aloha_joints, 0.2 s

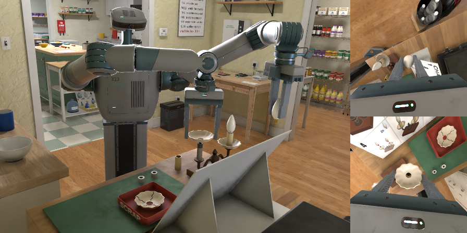R joints 110 -13 -94 69 -69 89 -85, 540 222 1085, 0 0 -100, -24 -97 0, 91. L joints -39 133 43 80 122 -91 121, 616 460 1184, 0 0 -100, 98 22 0, 34. Torso joints 686. Base. Camera 1479 -106 1473, -92 23 -31, 23 97 4
[-0.686, 2.316, 0.749, 1.394, 2.123, -1.584, 2.120, 0.26, 1.922, -0.230, -1.642, 1.210, -1.202, 1.549, -1.478, 0.71, 0.686, 0.000, 0.000, 0.000]

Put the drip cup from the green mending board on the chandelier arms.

[-0.687, 2.317, 0.749, 1.394, 2.124, -1.584, 2.120, 0.24, 1.913, -0.229, -1.649, 1.218, -1.209, 1.540, -1.473, 0.68, 0.686, 0.000, 0.000, 0.000]
